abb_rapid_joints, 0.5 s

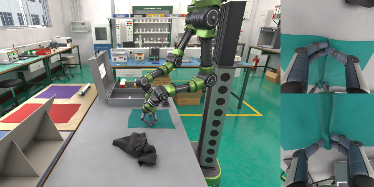R joints -47 30 48 25 -109 39, 385 166 16, 0 0 -100, 99 16 0, 14, tips 0 -15 143, 12 17 145, -12 16 145. L joints 32 -18 106 20 -52 148, 375 370 15, 0 0 -100, 99 12 0, 0, tips 0 3 137, 12 -7 141, -12 -7 141. Torso joints 715. Base. Camera 265 1320 634, 16 -91 -39, -99 -17 -1
T_ROB_R: MoveAbsJ [-46.7,29.6,48.1,24.5,-109.4,38.9], vmax, fine, tool0;
T_ROB_R: g_MoveTo 14.4;
T_ROB_R: Set_thumb [0.0,-15.2,142.9];
T_ROB_R: Set_index [11.5,17.0,145.2];
T_ROB_R: Set_middle [-11.5,15.6,144.9];
T_ROB_L: MoveAbsJ [32.0,-17.8,105.8,20.0,-52.2,147.7], vmax, fine, tool0;
T_ROB_L: g_MoveTo 0.0;
T_ROB_L: Set_thumb [0.0,3.4,136.8];
T_ROB_L: Set_index [11.5,-7.2,140.9];
T_ROB_L: Set_middle [-11.5,-7.4,141.1];
Set_torso [715.1];
Set_base [0.0,0.0,0.0];

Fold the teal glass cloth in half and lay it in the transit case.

T_ROB_R: MoveAbsJ [-46.8,29.8,47.5,24.3,-109.3,38.5], vmax, fine, tool0;
T_ROB_R: g_MoveTo 0.0;
T_ROB_R: Set_thumb [0.0,6.4,133.5];
T_ROB_R: Set_index [11.5,-2.9,138.0];
T_ROB_R: Set_middle [-11.5,-3.8,138.1];
T_ROB_L: MoveAbsJ [31.9,-17.9,105.9,19.9,-52.1,147.2], vmax, fine, tool0;
T_ROB_L: Set_thumb [0.0,-3.9,135.8];
T_ROB_L: Set_index [11.5,1.4,139.8];
T_ROB_L: Set_middle [-11.5,1.6,139.7];
